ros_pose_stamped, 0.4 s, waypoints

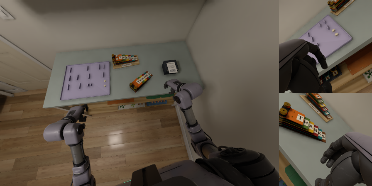R 410 -299 146, 0 0 -100, 99 15 0, 32, tips 15 23 124, 23 70 125, 5 71 125, -11 40 66, -27 38 59. L 410 300 147, 0 0 -100, -99 15 0, 15, tips 15 -25 109, 23 -67 109, 5 -43 74, -11 -40 66, -27 -38 59. Base. Head -17 69. Camera 213 -16 784, 35 -11 -93, -29 -96 0
right_pose: {position: {x: 0.4095, y: -0.2991, z: 0.1460}, orientation: {x: 0.652, y: 0.758, z: 0.001, w: 0.000}}
right_gripper: {position: 0.0319}
right_thumb: {thumb_x: 0.0151, thumb_y: 0.0235, thumb_z: 0.1240}
right_index: {index_x: 0.0226, index_y: 0.0703, index_z: 0.1253}
right_middle: {middle_x: 0.0050, middle_y: 0.0706, middle_z: 0.1254}
right_ring: {ring_x: -0.0113, ring_y: 0.0399, ring_z: 0.0661}
right_little: {little_x: -0.0271, little_y: 0.0379, little_z: 0.0590}
left_pose: {position: {x: 0.4098, y: 0.2995, z: 0.1468}, orientation: {x: 0.651, y: -0.759, z: -0.001, w: 0.001}}
left_gripper: {position: 0.0151}
left_thumb: {thumb_x: 0.0152, thumb_y: -0.0252, thumb_z: 0.1086}
left_index: {index_x: 0.0227, index_y: -0.0673, index_z: 0.1093}
left_middle: {middle_x: 0.0050, middle_y: -0.0433, middle_z: 0.0739}
left_ring: {ring_x: -0.0113, ring_y: -0.0401, ring_z: 0.0658}
left_little: {little_x: -0.0271, little_y: -0.0377, little_z: 0.0592}
base: {forward: 0.0000, left: 0.0000, turn_left: 0.000}
head: {pan: -0.299, tilt: 1.201}

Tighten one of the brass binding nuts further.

right_pose: {position: {x: 0.4093, y: -0.2999, z: 0.1462}, orientation: {x: 0.652, y: 0.758, z: 0.000, w: 0.001}}
right_gripper: {position: 0.0314}
right_thumb: {thumb_x: 0.0152, thumb_y: 0.0236, thumb_z: 0.1240}
right_index: {index_x: 0.0229, index_y: 0.0694, index_z: 0.1252}
right_ring: {ring_x: -0.0114, ring_y: 0.0400, ring_z: 0.0656}
right_little: {little_x: -0.0274, little_y: 0.0379, little_z: 0.0591}
left_pose: {position: {x: 0.4096, y: 0.2987, z: 0.1465}, orientation: {x: 0.651, y: -0.759, z: -0.001, w: 0.001}}
left_gripper: {position: 0.0152}
left_thumb: {thumb_x: 0.0151, thumb_y: -0.0253, thumb_z: 0.1086}
left_index: {index_x: 0.0233, index_y: -0.0673, index_z: 0.1093}
left_middle: {middle_x: 0.0050, middle_y: -0.0433, middle_z: 0.0741}
left_ring: {ring_x: -0.0114, ring_y: -0.0400, ring_z: 0.0656}
left_little: {little_x: -0.0273, little_y: -0.0374, little_z: 0.0591}
base: {forward: -0.0254, left: -0.1016, turn_left: -0.026}
head: {pan: -0.296, tilt: 1.201}
